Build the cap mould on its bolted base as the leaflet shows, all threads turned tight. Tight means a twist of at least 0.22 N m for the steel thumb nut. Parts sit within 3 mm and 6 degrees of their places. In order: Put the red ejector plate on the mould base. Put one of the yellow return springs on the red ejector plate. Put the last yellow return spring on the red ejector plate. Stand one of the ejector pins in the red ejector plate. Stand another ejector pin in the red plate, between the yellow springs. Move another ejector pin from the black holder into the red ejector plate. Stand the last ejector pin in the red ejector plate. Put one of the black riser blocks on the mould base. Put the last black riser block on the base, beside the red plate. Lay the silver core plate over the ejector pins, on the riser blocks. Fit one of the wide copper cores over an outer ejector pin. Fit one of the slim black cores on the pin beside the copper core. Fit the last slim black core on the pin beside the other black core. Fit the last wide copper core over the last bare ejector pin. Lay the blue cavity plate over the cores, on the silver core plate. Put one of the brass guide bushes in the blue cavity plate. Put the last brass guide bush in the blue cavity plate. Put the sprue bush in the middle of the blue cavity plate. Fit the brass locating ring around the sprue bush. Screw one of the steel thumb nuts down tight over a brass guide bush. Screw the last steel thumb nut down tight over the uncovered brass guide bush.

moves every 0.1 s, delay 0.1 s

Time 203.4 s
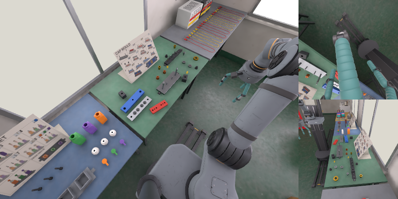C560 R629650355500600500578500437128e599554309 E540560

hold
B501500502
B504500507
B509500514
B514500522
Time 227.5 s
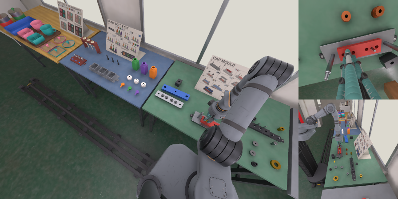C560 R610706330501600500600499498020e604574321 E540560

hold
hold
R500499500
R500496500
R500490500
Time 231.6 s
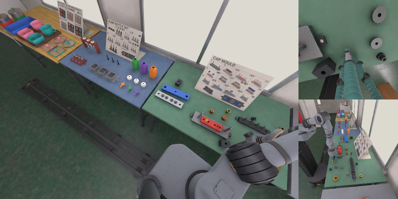C560 R657715283500600500600500499029e651583281 E540560

R500500500500500500481
hold
hold
hold
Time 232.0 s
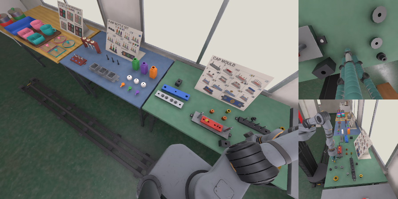C560 R657715283500600500600500499022e651582281 E540560

hold
hold
hold
R500500500500500500495
hold
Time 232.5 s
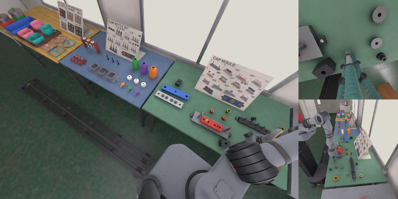C560 R657715283500600500600500499014e651583281 E540560

hold
R500497500
R500492500
R500482500
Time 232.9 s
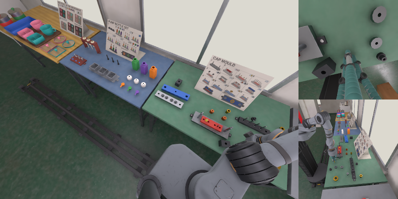C560 R657715283500600500600500499014e650582281 E540560

R500471500
R498461502
R495453505
R489453514
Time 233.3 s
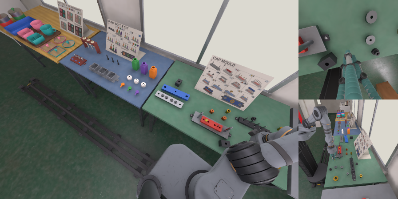C560 R657702283501600500600499499014e645571279 E540560

R481459524
R475471533
R470482540
R467490543
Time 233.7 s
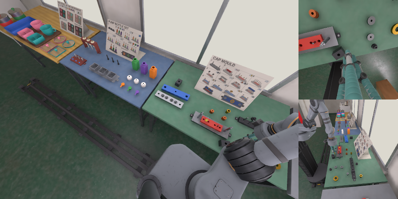C560 R649685293501600500600499499014e630556283 E540560

R467494544
R470503541
R472517537
R480528528
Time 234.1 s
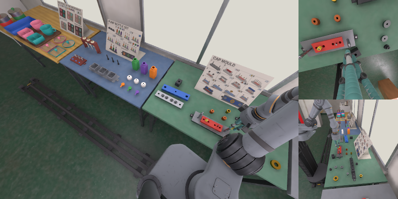C560 R635682311500600499600500499014e617555296 E540560

R489531516
R496527506
R499519501
R500511500
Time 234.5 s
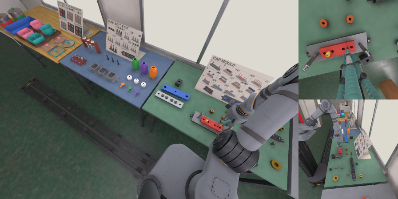C560 R629695319500600500600500499014e617564307 E540560

hold
hold
hold
R500500499
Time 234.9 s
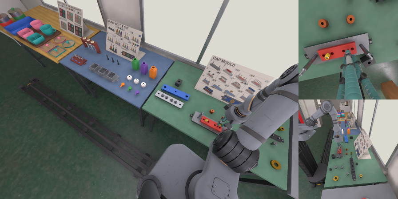C560 R629698319500600500600500499014e618567309 E540560

R500501499
R500503500
R501505500
R501506500
R500505500
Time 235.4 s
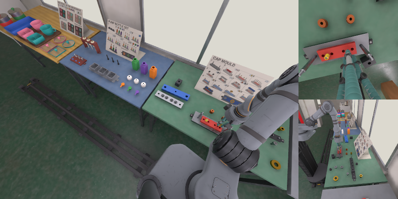C560 R629699319500600500600500499014e619568309 E540560

R500505500
R500506500
R500506500
R500505500
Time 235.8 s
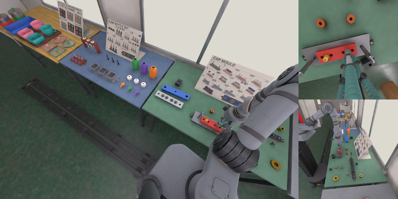C560 R629701319500600500600500499014e620570310 E540560

R500505500
R500505500
R500505500
R500505500
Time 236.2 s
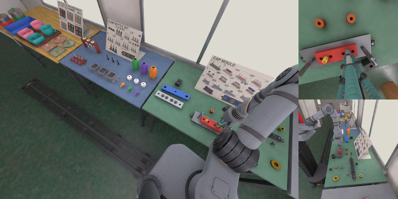C560 R629704319500600500600500499014e621572311 E540560

R500504500
R500503500
hold
hold
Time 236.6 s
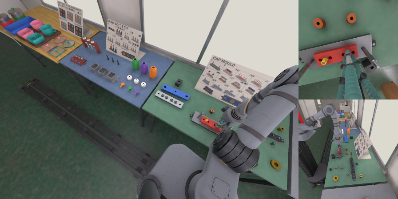C560 R629706319500600500600500499014e621574311 E540560

hold
R500500500500500499510
R500500500500500499509
R500499500500500500500
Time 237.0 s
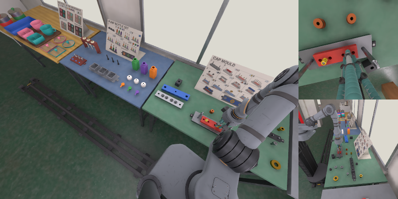C560 R629706319500600500600500499017e621574311 E540560

hold
R500498500
R500495500
R500488500
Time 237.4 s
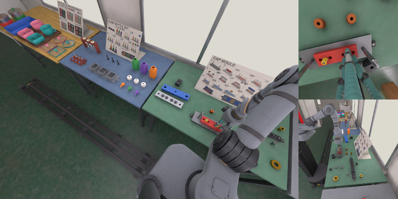C560 R629705319500600500600500499023e621573311 E540560

R500481500
R502472500
R505463501
R515462503
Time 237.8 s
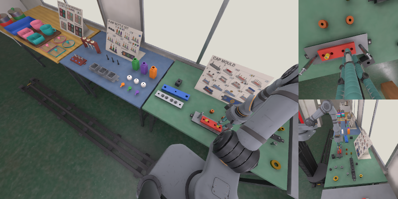C560 R630695319501600501600499499023e618566308 E540560

R528469506
R539481510
R546495512
R549504512
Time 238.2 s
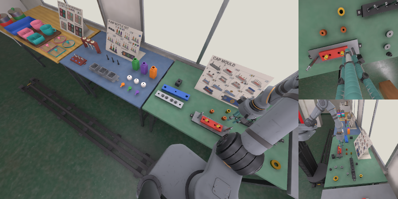C560 R643683323500600500600500499023e618559301 E540560

R549508511
R548508511
R548508511
R546508511
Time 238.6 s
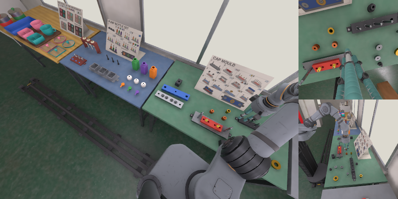C560 R664686328500600500600500499023e630570301 E540560

R544508511
R537508509
R526509506
R516510504501500499500
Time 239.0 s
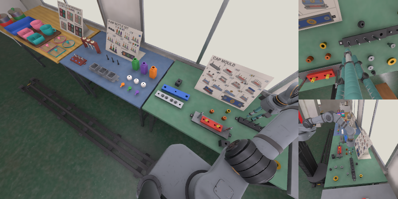C560 R681690332499600499600501499023e640585301 E540560

R508510503
R504507502
R501503501
hold
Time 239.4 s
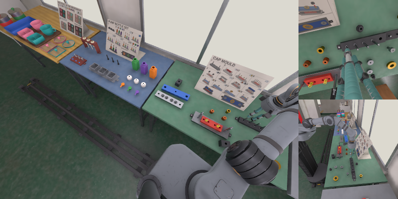C560 R684693333500600500600500499023e643592301 E540560

hold
R500504500
R499509501
R498515501
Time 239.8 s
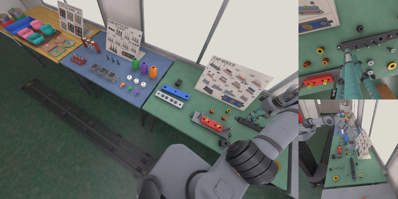C560 R684694333500600500600500499023e643592301 E540560

R499519501
R500518500
R500514500
R500510500
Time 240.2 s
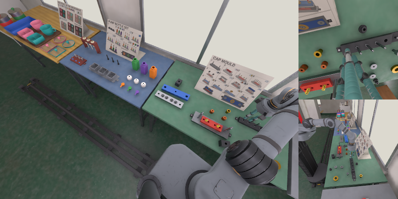C560 R683702333500600500600500499023e643598302 E540560

R500507500
hold
hold
hold
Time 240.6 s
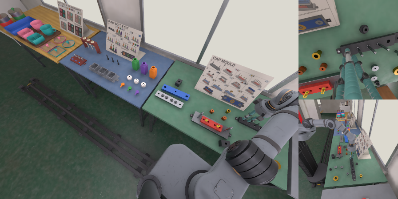C560 R683704333500600500600500499023e643600302 E540560

R500500500500500500483
hold
hold
hold
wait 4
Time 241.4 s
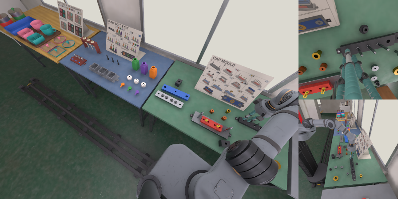C560 R683704333500600500600500499017e643600302 E540560

hold
hold
hold
R500500500500500500497
R501500500500500500504
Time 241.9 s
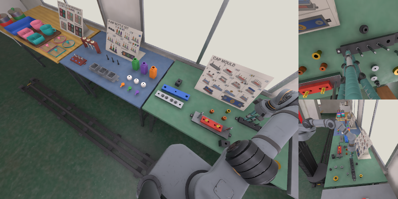C560 R683704333500600500600500499007e643600302 E540560

R501499500
R500497500
R499494500
R499490500
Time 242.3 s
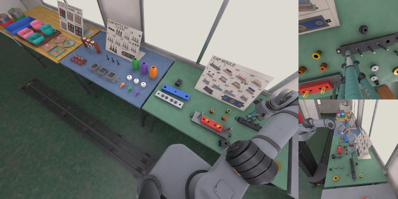C560 R683704333500600500600500499006e643600302 E540560

R499486500
R493483500
R482481500
R470483500499498500500
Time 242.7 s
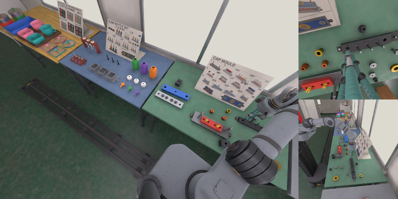C560 R682698333500600500600500499006e642594302 E540560

R457488500499496500500
R451493500499496501500
R449494500499496501500
R449495499499496501500
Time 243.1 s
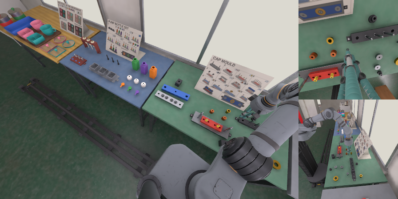C560 R665693333501600501600499503006e633578304 E540560

R449495499499496501500
R449495499499495501500
R449494500500495501500
R450494500500496501500
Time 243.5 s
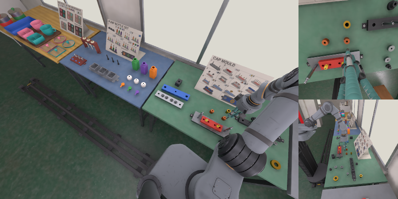C560 R643690333501600500600499510006e621567308 E540560

R450495500499496501500
R451495500499495501500
R452496500499496501500
R459502499499497500500
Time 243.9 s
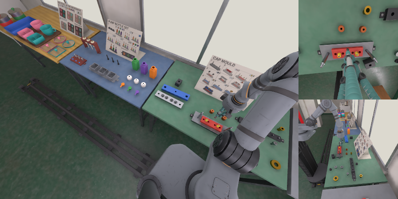C560 R621688333501600500599499517006e607561312 E540560

R471511499
R483515500500499501500
R493514500
R499509500
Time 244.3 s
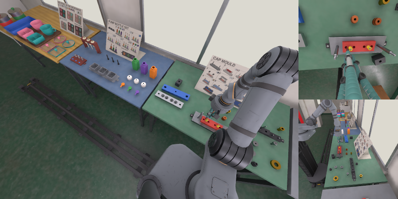C560 R608691332501600500598499520006e599561317 E540560

R500504500
hold
hold
hold
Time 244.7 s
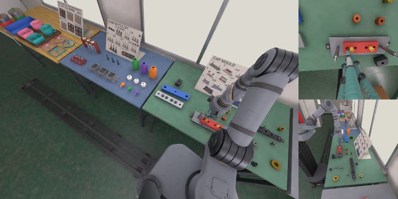C560 R607694332500600500598500520006e600563318 E540560

R500501500
R500502500
R499504501
R499505501499500501500
R500505501
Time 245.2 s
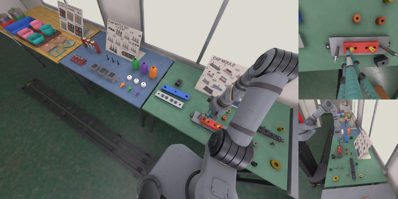C560 R607695332500600500598500520006e600564319 E540560

R501505500
R500505499
R500505500
R500505500
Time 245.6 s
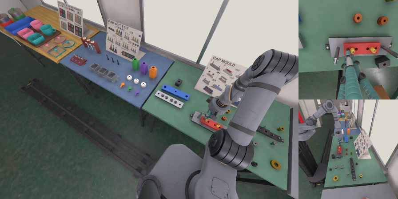C560 R607697333499600499598501520006e601566320 E540560

R500505500
R500504500
R500503500
R500502500
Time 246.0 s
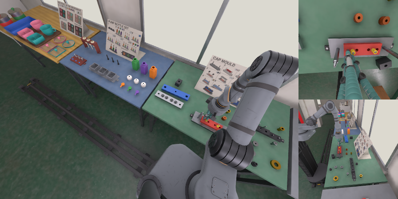C560 R607700332499600499598501520006e601568321 E540560

hold
R500501500
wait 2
R500501500500500500515
hold
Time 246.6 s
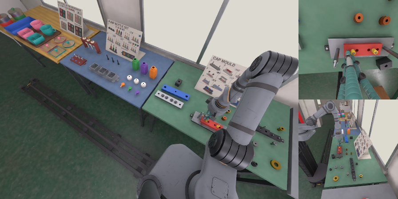C560 R607700333499600499598501520006e601569322 E540560

hold
hold
hold
hold
